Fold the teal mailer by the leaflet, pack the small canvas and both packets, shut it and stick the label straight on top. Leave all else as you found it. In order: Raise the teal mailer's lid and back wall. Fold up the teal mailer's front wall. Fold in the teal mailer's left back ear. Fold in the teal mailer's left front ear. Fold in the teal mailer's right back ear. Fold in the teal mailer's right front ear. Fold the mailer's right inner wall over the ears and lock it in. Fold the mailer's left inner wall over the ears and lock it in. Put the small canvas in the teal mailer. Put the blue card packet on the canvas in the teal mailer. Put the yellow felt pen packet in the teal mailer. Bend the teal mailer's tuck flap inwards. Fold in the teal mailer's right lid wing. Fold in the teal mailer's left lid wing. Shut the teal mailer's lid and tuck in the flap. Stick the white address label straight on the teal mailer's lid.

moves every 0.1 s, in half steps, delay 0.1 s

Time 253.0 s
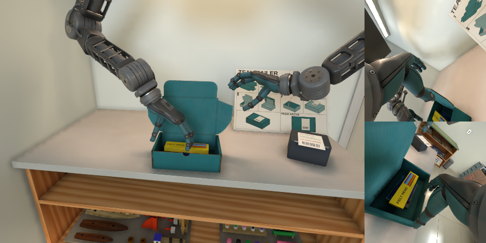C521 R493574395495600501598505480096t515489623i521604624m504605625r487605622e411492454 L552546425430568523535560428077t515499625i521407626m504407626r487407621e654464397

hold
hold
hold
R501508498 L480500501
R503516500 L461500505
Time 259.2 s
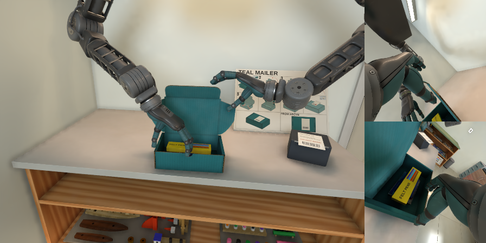C521 R492579395494600501598506481095t515494624i521604624m504605626r487605622e413493453 L538544422425559529549579464089t516505625i521402625m504401625r488401622e649477412

R518500497t500497499 L551514484511492496500
R517504499t500499500 L545522479522484493500e506490521
R511508499 L535528475536474486500i500502500m500501500e500500543
R507512501 L530530475548466481500t500492501i500505501m500503500e497502558
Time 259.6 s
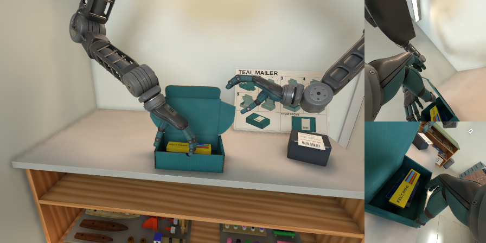C521 R495578394494600501598506481096t515490623i521604624m504605625r487605622e415494453 L549546419425559530552581472080t515501625i521406625m504406625r488405622e652472413

R502514501 L523530480551460481500t500499500i500502500m500501500e493504566
R499514502 L513524485550460483500t500497500i500502500m500502500e489504570
R497514503m500500501 L497516500545464489500t500501500i500498500m500499500r500499500e482506575
R497516503 L482508514539468495500t500504500i500495500m500496500r500497500e476506575
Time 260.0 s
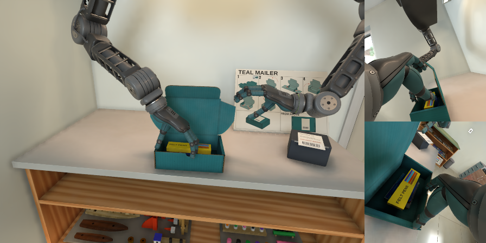C521 R496580394495600500598505481096t515488623i521604624m504605625r487605622e417495453 L554552414424558531564575516075t515498625i521410625m504407625r488406622e651473426

Rt500503501 L472504523532472497500t500506499i500493500m500494500r500496500e473506573
L473502522525476498500t500506499e476504564
Rt500506502 L482498514516486500500i500497500e484502539
hold
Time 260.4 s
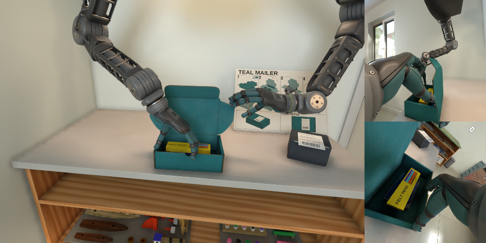C521 R496581394493600501598507481096t515485622i521604624m504604626r487605622e417496453 L550553418420553528560565546085t515503624i521403625m504402625r488402622e646474441

Rt500508503
Rt500509503
Rt501510503 L499500502
Rt501511503
Rt501511503
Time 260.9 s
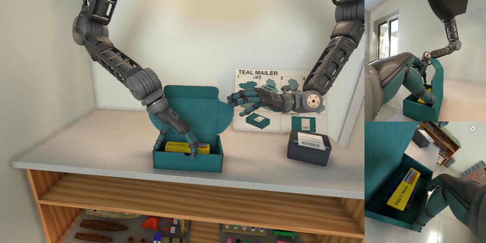C521 R496581394492600501598508481096t514485622i521604624m504605626r487605622e418496453 L549553418419552528558564549088t515505624i521402626m504402625r488402622e645474443

Rt501512503
R497510503t501512503 L489500504
Rt501512504 L466500508e479514524
R497510503t501513504 L448500510499498502500
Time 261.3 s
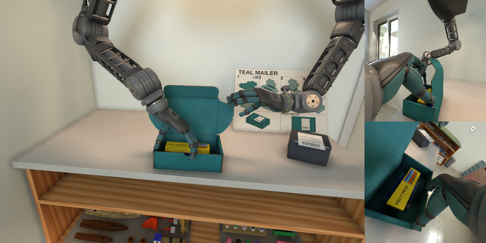C521 R496581394492600501598508481096t515487622i521604624m504605626r487605622e417496453 L548553419419552528559564549088t515505624i521402626m504402625r488402622e644474443

R497510503 L445500508
Rt501513503 L460498503494502500500t500496501i500501500m500501500r500503500
Rt501512503 L480498496486510501500t501487502i500506501m500504500
L494498489476518503500t500495501i500502500m500501500
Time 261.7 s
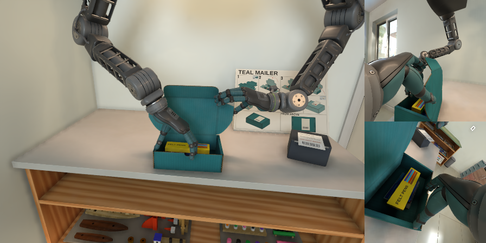C521 R496581394492600501598508481096t515489623i521604624m504605626r487605622e417496453 L538553420419552527558566548087t515504624i521402626m504402625r488402622e639478447

L499496486469524505500t501487501i500506501m500504500r500503500
L499496486466526508500t500481500i500510501m500505500r500503500
L499498486467526513500t501467497i499518501m500510500r500504500
R499510504 L495500485470522516500t500470496i500517500m500510500
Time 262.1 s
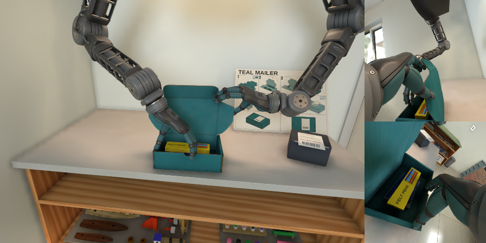C521 R496581394492600501598508480096t515489623i521604624m503604626r487605622e417496453 L537553418421555528561575525070t517493626i521409627m504406625r488406622e639482441

Rm501500499 L489500485474518517500t499476494i500514498m500510499e484528470
Rt501512503 L478500483482512514500t498492497i501507498m500505499
L463500478t496505500i501500499m500499500
Rm502501500 L451500481t494512501i501495500m500496501
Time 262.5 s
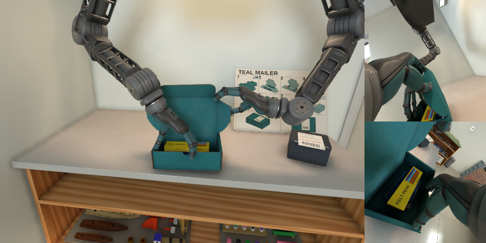C521 R495581393492600501598508480096t515489623i521604624m503604625r487605622e417496453 L535553415419551529555584503036t521471623i520422626m504418624r488409622e636487436

Rm502502500 L452502487t494499499i500507499m500510500r500521500
Rt503514504 L460500497t494513501i500490500m500496500r500501500
Rt504515504 L470500503t495512501i500491500m500494500r500496500
Rm500501500 Lt496517500i500488500m500491500r500491499
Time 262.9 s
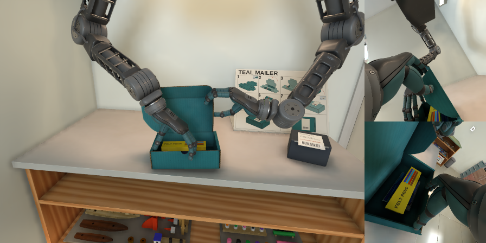C521 R495581394492600501598508481096t513487623i521604624m505604625r487605622e417496453 L527553412419551530554584502042t519479624i521424625m504421625r488420622e631492434

Rt505515504m499500500 L503502500t495517499i500491500m500494500r500495499
Rt505515504i499500500 L521502500t495515498i501493499m500497500
Rt506514504 L537502500500500500500t495510499i501494499
L552502508505496494500t496507499m500497500r500498500e534470503
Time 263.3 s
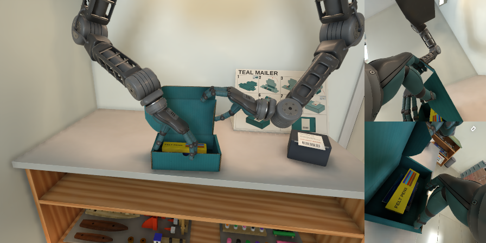C521 R495581394492600501598508481096t513490623i522604624m505605625r487605622e417496453 L527552413419551529554584502075t516500624i521410626m504410625r488409621e631491435

Ri499500500 L564500519517488483500i500499500m500498500
L569500521520486480500t500498501
Rt505512503 L566500513512490489500t502494501
L555500501
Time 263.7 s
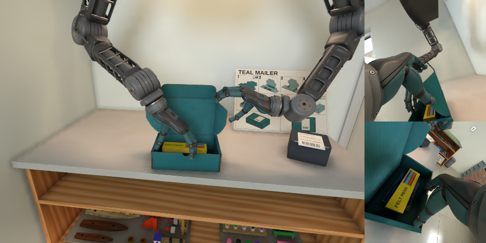C521 R495581394492600501598508481096t514490624i521604624m504605625r487605622e417496453 L539553415422556529561578513083t512506623i521407625m504408625r487408621e640483437

Rt505512503 L545500497t502496500
Rt505512503 L532500497t501498500
hold
hold
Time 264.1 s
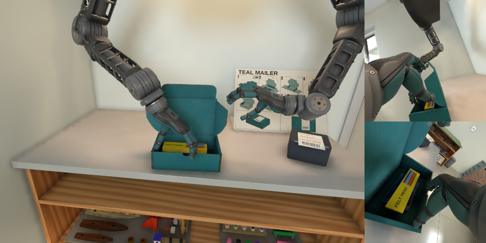C521 R495581394492600501598508481096t515490624i521604624m504605625r487605622e417496453 L549553415422556529561578515077t515499624i521407625m504408625r487408621e644478438

Rt505511503
Ri500499500
Ri500497501
Ri500496501 L502500501
Ri499495502
Rt505510503i499495501
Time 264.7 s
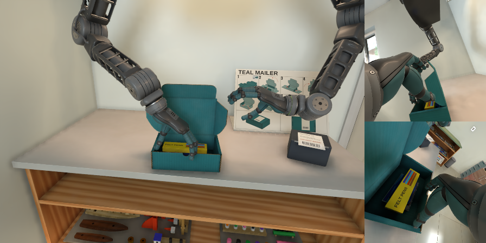C521 R495581393492600501598508481096t515490624i521602625m504605625r487605622e417496453 L549553415422556529561578515077t515499624i521407625m504408625r487408621e644478438

Ri499496501 L503502503
hold
hold
Ri500498500
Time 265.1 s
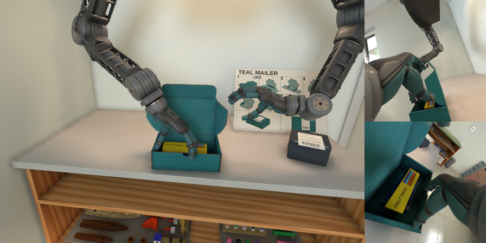C521 R496581393492600501598508481096t515490624i521597626m504605625r487605622e417496453 L549553415422556529561578515077t515499624i521407625m504408625r487408621e644478438

hold
R500508506t505510502 L500500500t500505500i500496500m500495500r500494500
R502500504i500502500 L498502490498500493500t500511500i500489500m500488500r500490500
R505490504t504509502i500505499 L496504480496500486500t500511499e513490482
R504478501i500506499 L497504470494500479500r500493500
R504468498t500502501i500505499 L496504465491498476500
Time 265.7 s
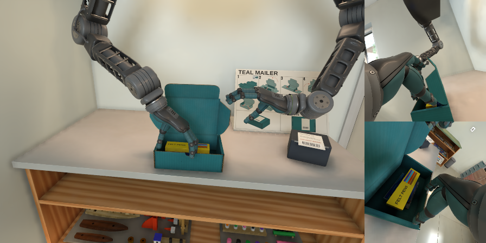C521 R496579394493600501598507481090t519497625i521600626m504605625r487605622e417496453 L549554412426561528566574513096t515509624i521396625m504397625r487398621e645477436

R498464499t497494498 L493506462491498474500m500499500
R489464501500500497500t496501499i500495501m500493501r500494500 L492508461491498471500
R463468502502500489500t497501499i500494501m500489501r500490500 L492510458491500471500
R437472505506500478500t498504500i500495500m500495500r500495500e420440485 L490510460491500471500
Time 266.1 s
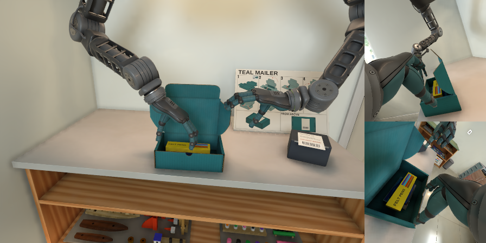C521 R495572394496600501598504481089t516497625i521601626m504602625r487601622e414493454 L548556404440576523580560510096t515511623i521396625m504396625r487395621e648474431

R420476509508500470500i500497500m500496500r500496500e414426483 L485510466491498474500
R418480508509500465500i500497500m500498500r500498500e436432500 L487508472493498478500
R421484511509500465500t500502500i500499500m500499500e466450521 L490508478495498482500
R419484517510500461500t500511501i500495501m500497500e491470540 L489510479493500481500
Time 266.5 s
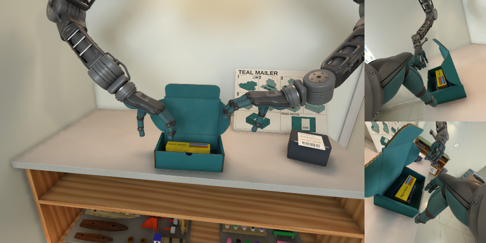C521 R480567396517598506597485481081t515499625i521596626m504595626r487595622e399480453 L546558397454587518589545508096t515511623i521396625m504396625r487395621e651473423

R415480527513502452500t500504500i500499500m500499500e506482548 L483512477493500478500
R420474539512502447500t500498500i500501500e505486537 L477514477491498476500
R438470555509500447500t500494499i500501499e502486525 L469518484493498478500e487518451
R458466567510498450500 L463520491493500478500e477532475
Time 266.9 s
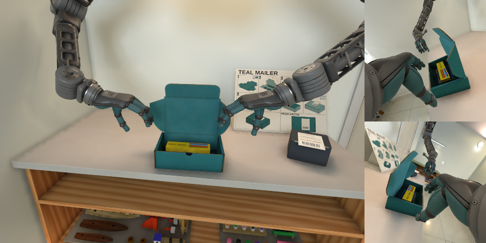C521 R464562402548587513587456478077t515503625i521595626m504594626r487595622e398474461 L543561392468594512595531506096t515511623i521396625m504396625r487395621e650474415

R474466578511498448500 L453522493493500478500e457556521
R489466586514500448500 L438532498491498474500e431580557
R502472582520506453500t500495500i500504500m500504500r500504500 L428540500490498469500e409588564
R516484557526516470500 L422540501490498469500e399584555
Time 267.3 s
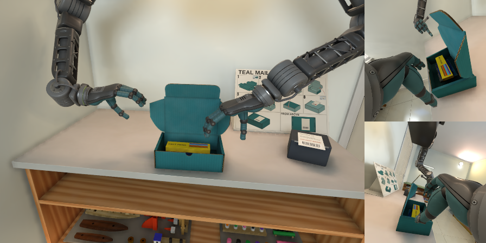C521 R461554418575563518566430473079t515500624i521594625m504594626r487595622e400473466 L532567391484598507599515505096t515511623i521396625m504396625r487395621e642485416

R526496534533522487500 L426538502490498472500
R531502522532524497500i500501500 L438532504491498476500
R526504512526520501500 L454522504492498482500
R514502505514512502500 L476512500
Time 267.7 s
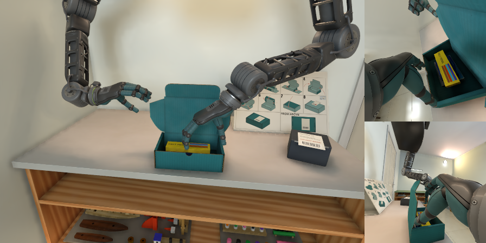C521 R466552425584552518553432449088t515495624i521598625m504598626r487599622e403472472 L519574392503600501600497507096t515511623i521396625m504396625r487395621e622500425

R506500500
hold
hold
hold
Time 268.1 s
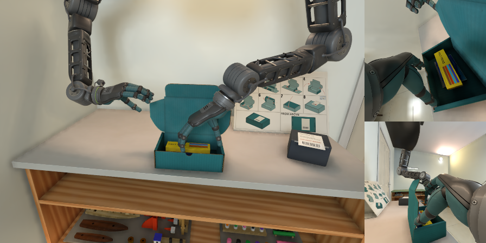C521 R467552425584552517552435444088t515495624i521599625m504598626r487599622e404471474 L517575392505600500600495507096t515511623i521396625m504396625r487395621e617502427

hold
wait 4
R507500501 L504500498500502500500
R517500502 L510502498500504500500
R526500504500502500500 L513504498500504500500
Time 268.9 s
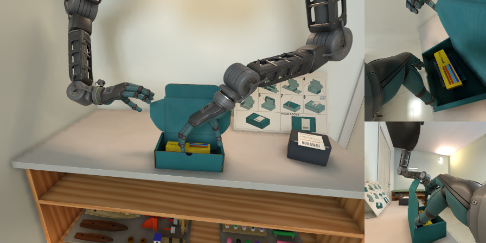C521 R468552426584552517552435445088t515495624i521599625m504598626r487599622e404471474 L517575391505600500600495506096t515511623i521396625m504396625r487395621e617502427

R529502504 L514508499500504500500
R530502505500502500500 L507516501
R531500504500502500500 L503522500
R531500504 L500520500
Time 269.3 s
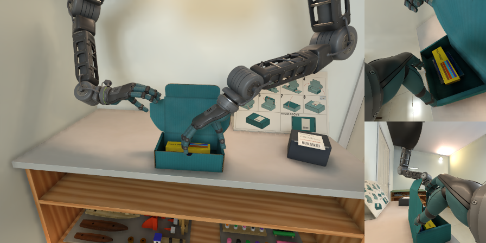C521 R474553426584552516551435444088t515495624i521599625m504598626r487599622e406472475 L520577391505600499600495504096t515511623i521396625m504396625r487395621e619501425

R528500501500502500500 L500518500
R524500497 L500514500
R518498497t500504500i500496500m500497500r500497500 L500512500
R510498495492494501500t500508501i500495501m500498500 L501510498t501499501
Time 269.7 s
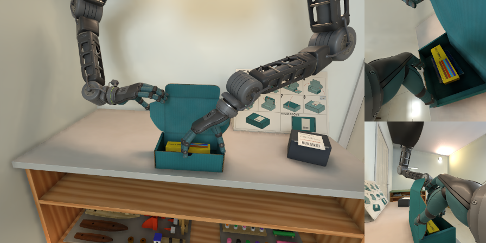C521 R480552426584552515550435443088t515495624i521598625m504598626r487599622e408473477 L519580391505600500600495504096t514512623i522396625m504396625r487395621e618502424

R504498490480486501500t500503500i500497500m500497500
R500498484472478499500t500509501i500495501m500498500 L503508500t501496501
R499498486467474498500t500502500i500498500m500496500r500496500
R501498487466474494500i500499500m500499500r500494500 Lt501494502
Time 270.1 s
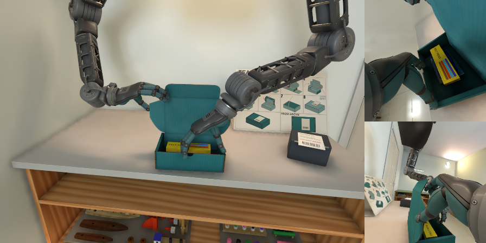C521 R481552424582554517556427460076t515502625i521592626m504595626r487596622e407476474 L519581391506600499600494504096t515515622i521396625m504396625r487395621e618502425

R503500487467476489500t500513500i500494500m500496500e511532475 Lt501493503
R506500487471480488500t500528498i500486500m500492499r500499500
R512500484475486489500t500533496i500483499m500490499 Lt501492503
R525500474485492492500t498522497i500488499m500492499 Lt502490503
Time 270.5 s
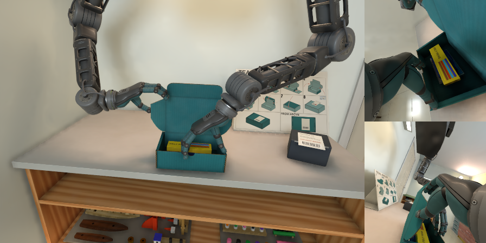C521 R481552422583552518555418486054t519517625i520583626m504588625r487591622e408482468 L520581391506600499600494504096t514516622i521396625m504396625r487395621e618502425

R542500470t497513496i500488498m500489499r500484500 Lt502488504m501499500
R547500477t496505499m500490500r500481500 Lt502486504
R545500489t495501499i501494499r500483500 Lt503485505
R534500498t496498500m500496500r500491500 Lt503483505
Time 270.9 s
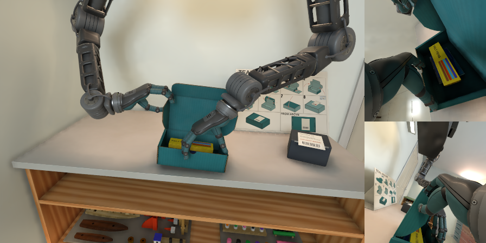C521 R488552417584551518553416491029t519529623i520571624m505576624r487576622e412487465 L520581391506600499600494504096t513517621i521396625m504395625r487395621e618502425

R524500500t496480502i500517502m499514501r500517500 Lt504482505
R504500501t497479502i500514501m499511501r500512500 Lt504482505
R489500501t497472500i500517500m500515500r500516499 Lt505482505
R486500501t497479498r500507499 Lt505483505i499500500
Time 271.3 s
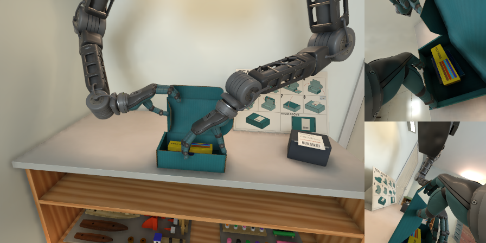C521 R491552417584551517553416491059t516510625i521584626m504585626r487585622e413488465 L520581391507600499600493503096t513513623i522396625m504395625r487395621e618502424

Rt498484498m500505500 Li498499500
Lt505484504
Rt499498499 L500500500500500500500
Rt499501500
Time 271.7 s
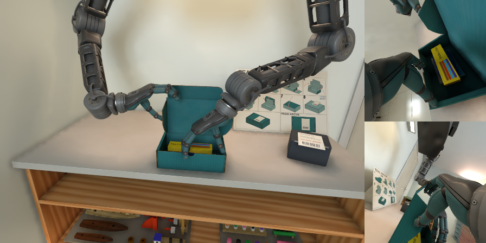C521 R490552417584551517553416490083t514493623i521591625m504591625r487591621e412487465 L520581391507600499600493503096t514510624i521396625m504395625r487395621e618502424

Rt500504501 Lt504489502
Rt500505501 Lt499505499
Rt500506501 L500500500t497512497i501498499
R497500500i500502501m500502500r500503500 Lt497513497
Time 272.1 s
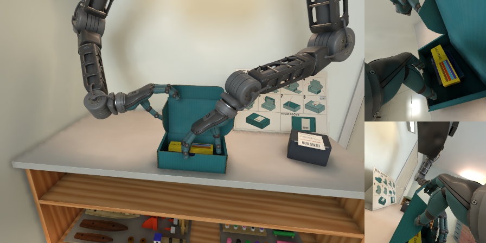C521 R490552417584551517553416490081t515495623i521591625m504591625r487591621e412487465 L520581391508600499600492503086t519497627i520397625m504395625r487395621e618503424

R468500512509506505500t500504501 L499502502500500503500t498508498
R425500527521514516500t500504501i500501500 L499504502502500504500i500497499
R408500531521512516500 L497506503502500504500
R423500521t500501500
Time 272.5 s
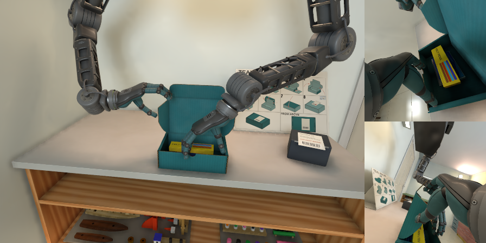C521 R480552421581555517558421479077t515500625i521592626m504593625r487594621e408482467 L520581391506600500600494504096t515511623i521399626m504395625r487395621e618502424

R447502506
R458502503
R470500500 Lt500497501
hold
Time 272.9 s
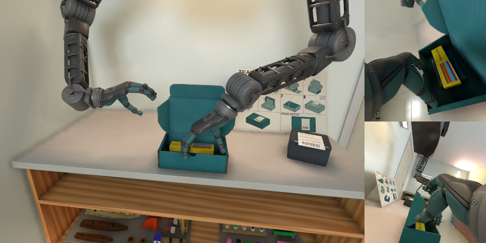C521 R469552422581556517559422477077t515501624i521592625m504593625r487594621e403476467 L519581391505600500600495504096t515513623i521398625m504395625r487395621e618502424

Lt500496501
hold
Lt500495501
Lt500495502
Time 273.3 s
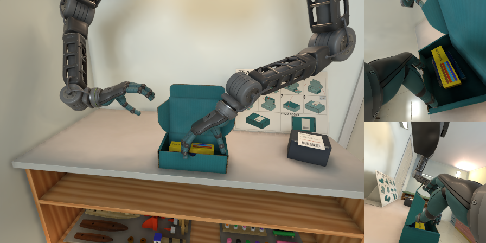C521 R468552422581556518559422478077t515501624i521592625m504593625r487594621e403476467 L519581391506600500600494504096t515513623i521398625m504395625r487395621e618502424

Rt500502500i500498500m500498500r500497500
R502498501496496502500t500504500i500497500m500499500 L498496499t500494502
R503496505490490502500t500501500i500498500r500498500 L496486499t500494502
R503496508485484502500t500505500i500497500m500498500 L493474499t500498501
R503496508480480504500t500501500i500500501 L493468499t500502499
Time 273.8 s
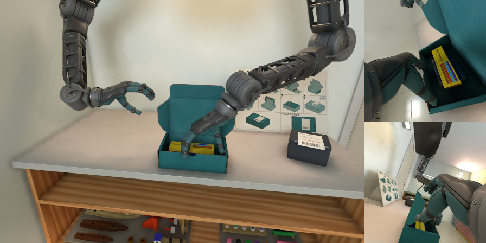C521 R468552423580557518560422482072t515503624i521590625m504592625r487591621e402476467 L519580391505600500600495503096t515508624i521398625m504395625r487395621e618502424

R505494510478476504500t499500500i500501500e494496492 L498466499t500503499
R506492511475474504500t500498500i500501500 L504464498t500499500i500501500m500502500r500503500
R508492512475476504500 L528468495500504503500t500488501i500510500m500512500r500513500
R506494511478478504500 L557474489501510508500
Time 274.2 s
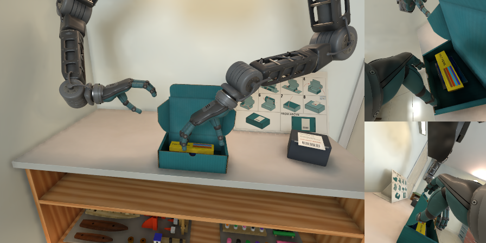C521 R469551425575562522563423504071t515504624i521590626m504590625r487591621e401475465 L519573391505600500600495504096t515509624i521398626m504395625r487396621e619501424

R511494509480480504500 L587482483502518515500t500495500i500507499m500511500r500505500
R513494509482480503500 L604486482504524522500t500498499r500504500
R513494509485482502500 L607486485504528525500t500498500m500501500e600408431
R513496509485484502500 L600482492504528525500t500489501i500505501m500502500r500503500e579414455
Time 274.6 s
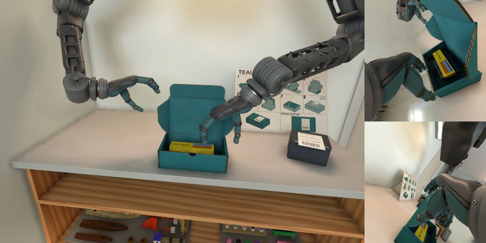C521 R471550427570568523563427526071t515504624i521590626m504590625r487591621e398473463 L534568388495600501600505492076t515499625i521408625m504408625r487406621e637490415

R513494509483484504500 L588482500506528527500t500497500i500501500m500501500e555434489
R515494510483482504500 L575474518505532531500t500492500i500505500m500503500e538450512
R515494510483482504500 L560464534505538537500t500504499i500499499m499500500e528460517
R516494509485484502500 L547456549505542539500
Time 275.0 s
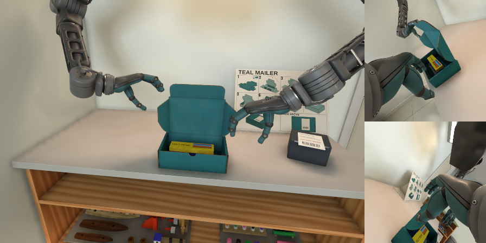C521 R474549429565572523560432542071t515504624i521590626m504590625r487591621e397473462 L552564389477597507593524471067t515492625i521411626m505410625r487409621e650475411

R513496506487488502500 L536454559507544541500m500499500
R507498504493492502500 L523456565505544539500
L510460567505540537500
L490470571506532529500
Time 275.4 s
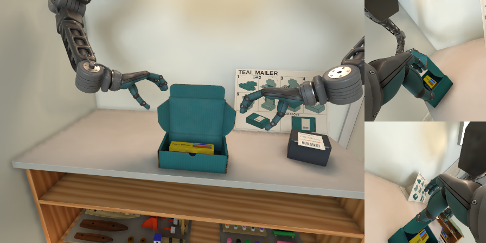C521 R476548430562575522557437553071t515504624i521590626m504590625r487591621e397472461 L560554400455587521570548447071t515496624i521410625m504410625r487409621e654469413

L469476574504526522500
L455484570503522518500
L453488560502518515500
L467494538
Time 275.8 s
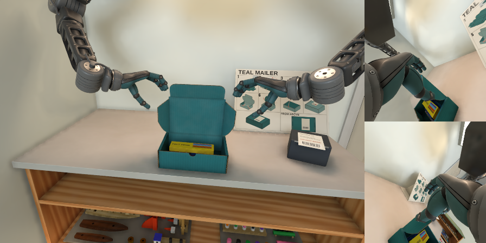C521 R476548431562575522557437553071t515504624i521590626m504590625r487591621e397472461 L554549416446577533548561437071t515496624i521410625m504410625r487409621e651473415

hold
L499500502
hold
hold
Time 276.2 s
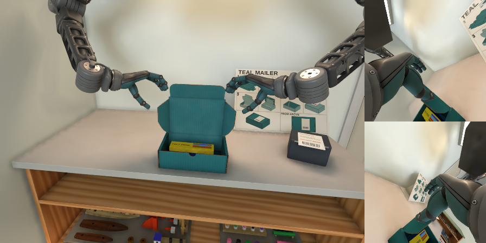C521 R476548430562575522557437553071t515504624i521590626m504590625r487591621e397472461 L550548420445575536544563435071t515496624i521410625m504410625r487409621e649476417

hold
R517500499 L489500504
R534500498 L475500507
R545500497 L465500507
